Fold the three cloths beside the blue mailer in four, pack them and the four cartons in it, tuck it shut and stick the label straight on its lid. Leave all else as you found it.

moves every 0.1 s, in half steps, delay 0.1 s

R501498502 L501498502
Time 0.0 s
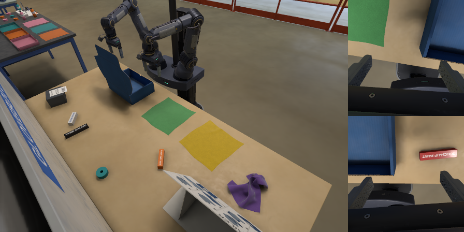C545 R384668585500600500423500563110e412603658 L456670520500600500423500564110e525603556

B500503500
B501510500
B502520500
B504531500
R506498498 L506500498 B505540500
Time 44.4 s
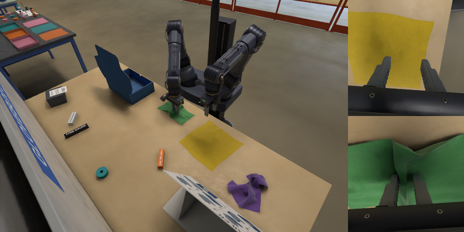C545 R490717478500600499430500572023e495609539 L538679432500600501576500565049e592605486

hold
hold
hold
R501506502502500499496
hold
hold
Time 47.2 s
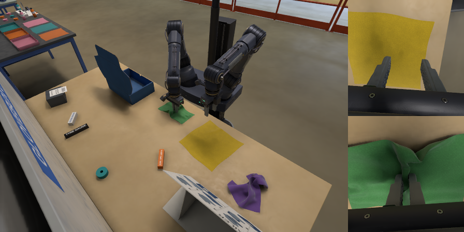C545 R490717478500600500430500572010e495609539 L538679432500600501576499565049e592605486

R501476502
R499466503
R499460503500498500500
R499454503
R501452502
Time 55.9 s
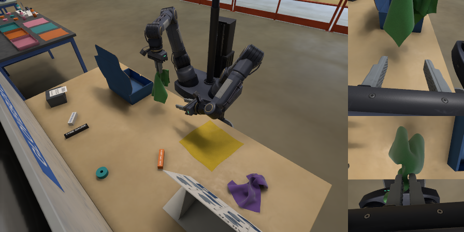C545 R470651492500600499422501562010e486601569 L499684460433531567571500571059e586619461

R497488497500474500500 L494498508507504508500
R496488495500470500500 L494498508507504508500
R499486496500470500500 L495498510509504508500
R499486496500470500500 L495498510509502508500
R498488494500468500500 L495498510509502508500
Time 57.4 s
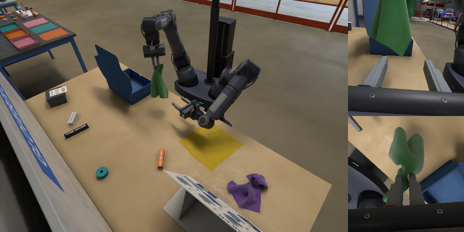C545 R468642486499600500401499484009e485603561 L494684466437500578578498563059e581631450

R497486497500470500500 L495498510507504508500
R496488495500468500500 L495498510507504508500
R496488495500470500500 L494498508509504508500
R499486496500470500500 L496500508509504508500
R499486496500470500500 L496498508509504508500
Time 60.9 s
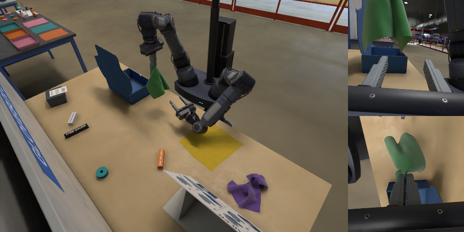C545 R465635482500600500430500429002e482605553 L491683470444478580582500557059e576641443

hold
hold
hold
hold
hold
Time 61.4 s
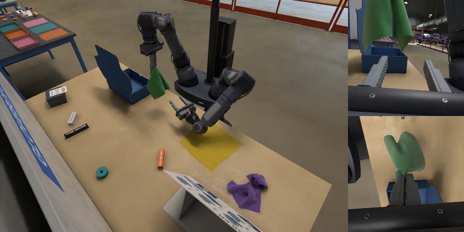C545 R465635482500600500430500429002e482605553 L491683470444478580582500557059e576641443

hold
hold
hold
hold
hold
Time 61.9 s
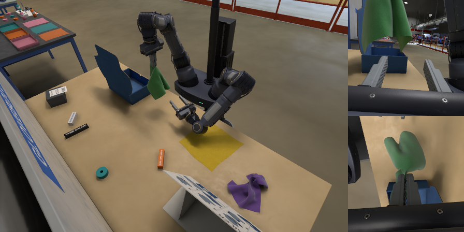C545 R465635482500600500430500429002e482605553 L491683470444478580582500557059e576641443

hold
hold
hold
hold
hold
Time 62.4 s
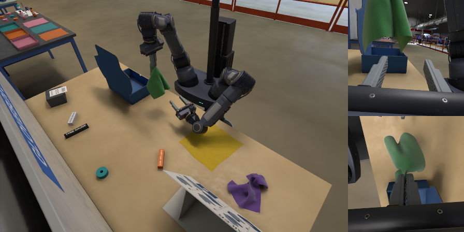C545 R465635482500600500430500429002e482605553 L491683470444478580582500557059e576641443

hold
hold
L498500507500498500500
L496500514500496500500
L491500524500490500500
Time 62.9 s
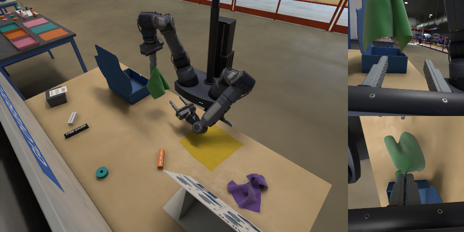C545 R465635482500600500430500429002e482605553 L491684470444478580582500557059e576641443

L487502532500486500500
L482502535499484498500
L479502538502482499497
L474500538503480501500
L474500536503482501500
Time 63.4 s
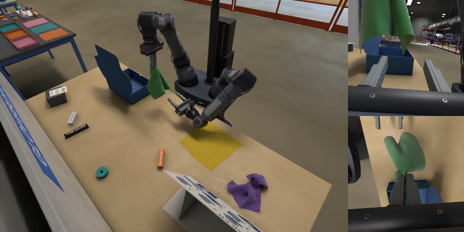C545 R466635482500600500430500429002e482605553 L486684479433479571573500569059e577638445

L471500533503484501500
L468496530503486503497
L467492528
L468486530503496503500
L469482527
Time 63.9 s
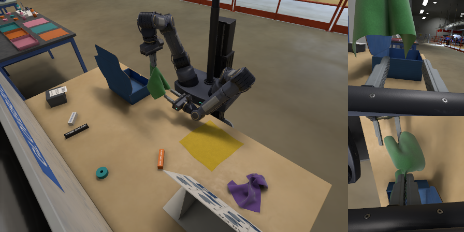C545 R465635482500600500430500429002e482606553 L479684486425479563565500576053e575638445

L473482526
L481486519
L489490512500500500497
L496494506
hold
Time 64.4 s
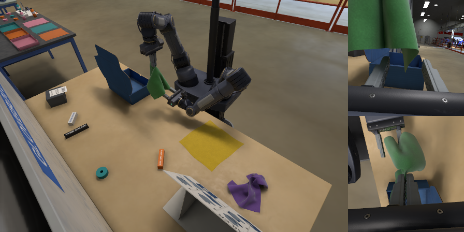C545 R465635482500600500430500429002e482605553 L472680492425477562564500577053e571638446

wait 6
L501500502
hold
hold
hold
L501498502500500500488
hold
hold
hold
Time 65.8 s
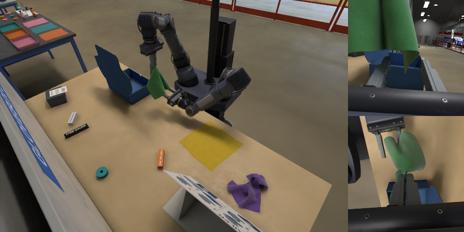C545 R465635482500600500430500429002e482605553 L472680492425477562564500577050e571638446

hold
hold
L501500502500500500487
hold
hold
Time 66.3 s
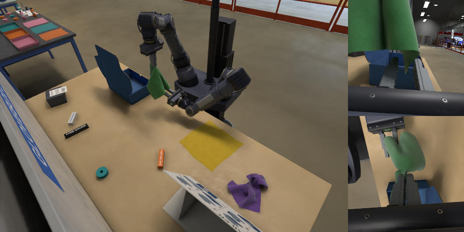C545 R465635482500600500430500429002e482605553 L472680492425477562564500577025e570638446

hold
L501498502500500500488
hold
hold
hold
L501500502500500500487
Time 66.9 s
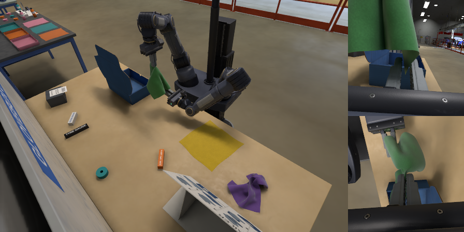C545 R465635482500600500430500429002e482605553 L472680492425477562564499577013e570638446

hold
L501498502
hold
hold
hold
hold
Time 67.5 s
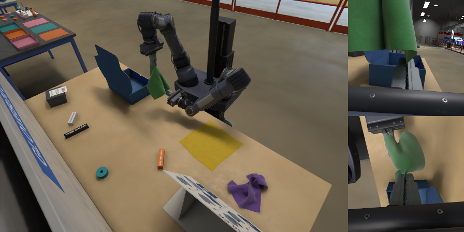C545 R465635482500600500430500429002e482605553 L472680492425477562564499577002e570638446

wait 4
R501500504 L502498499497500499500
R501502504497500499500 L506498498497500497500
R503504503497500497500 L511496494494500494500
R504504505496498495500 L515494489493500492500
R502506506494498494500 L520492483490500489500
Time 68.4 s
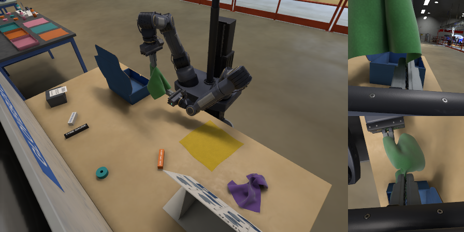C545 R466636482501600498430500428002e481605555 L473679490424482563564500577002e573634448

R502508506491498490500 L525488481487500485500
R504512505490498489500 L529484478486500483500
R504514507489496487500 L533484472483500480500
R506514506489496487500 L535482472482500478500
R506512504487496485500 L535478472480500477500
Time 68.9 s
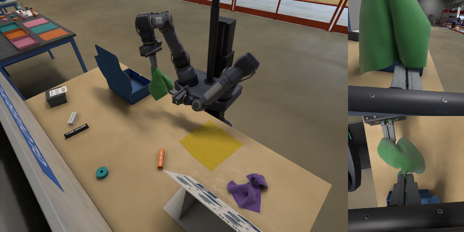C545 R466639483510599491432500427002e479604561 L480677484423499564564500577002e581623457

R508514504487496485500 L533476472479500475500
R508514506487498485500 L531474473479500475500
R510514505487498485500 L530472476480498477500
R508512504487498485500 L528470476479496480500
R509512503487498485500 L528468476479496480500
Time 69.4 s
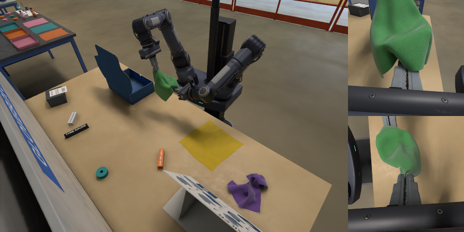C545 R468643484524595480434500425002e477603570 L489670476425529560563501578002e590610474

R509512503487498485500 L528466476478494478500
R509512503487498485500 L528462476476494478500
R509510503487498485500 L527462479479496480500
R509512503487500485500 L527460479479496480500
R509512503487500485500 L523460480478494478500
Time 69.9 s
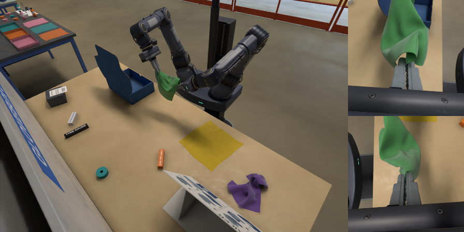C545 R471647484537588469436500424002e475603576 L497661469431554548559505580002e596605487

R509514503486498483500 L520458483476494478500
R509514503487498485500 L515460487477494480500
R509514501487498485500 L511460490477494480500
R513514500489500485500 L511458494477496482500
R515516499489500485500 L508458493475496483500
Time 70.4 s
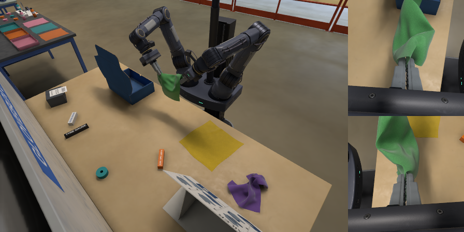C545 R473651484549577459436499423002e474603581 L501650464442576530556511582002e599604493

R515516499487500485500 L508460493474496483500
R516516497487500485500 L506458494474496483500
R519516494487500485500 L506456494475494483500
R519516494489500485500 L506458494475494483500
R517516494489500487500 L506460494476496485500
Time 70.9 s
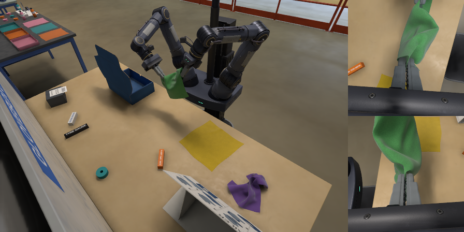C545 R477656483559564450436499423002e473603583 L503638462455589507555522580002e598603493

R515514495490500489500 L505464496479498488500
R514512498492500490500 L504470499484498489500
R512510498493500492500 L504476499487498492500
R510508497494500494500 L504480499489498493500
R508504499 L503486501492498496500
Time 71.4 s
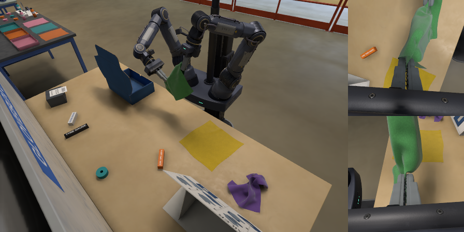C545 R481660481566552445436500423002e472604582 L504629460466593489556530577002e593603491

R504502501499500498500 L503492501495500497500
L503496501
R503500501
hold
hold
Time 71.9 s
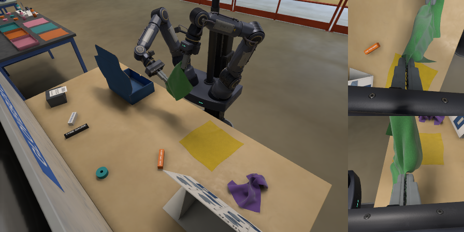C545 R482660481566550445436500423002e472604581 L504628460468594486557531576002e592603490

hold
hold
hold
hold
hold
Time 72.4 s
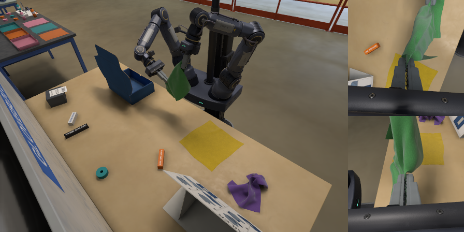C545 R482660481566550445436500423002e472604581 L504628460468594486557531576002e592603490

hold
hold
R501498502500500500510
R501498502500500500505
R501500502498500501516
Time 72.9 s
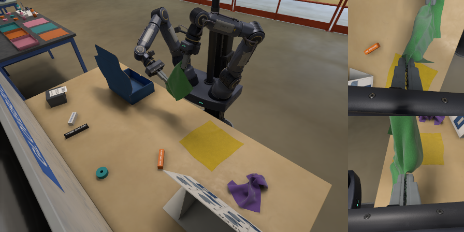C545 R482660481566550445436500423002e472604581 L505628460468594486557531576002e592603490

hold
R501500502500498500522
R501504502
R499506503499500498530
R496508508497500497500
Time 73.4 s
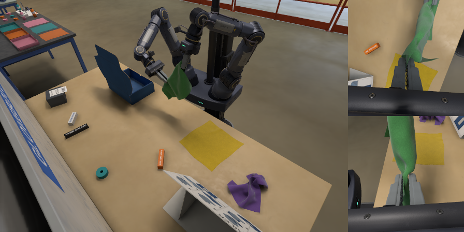C545 R482661481567550445437500423010e471604581 L504628460468594486557531576002e592603490

R492512513494500496536
R489518518494500494500
R486522521496500493514
R486526521496500495500
R489526518496500495504
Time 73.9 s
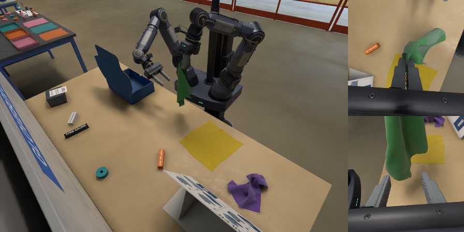C545 R479665485569545443437500423050e470605581 L504628460468594486557531576002e592603490

R495526516
R498522513
R501516510
R502508506
R501504504
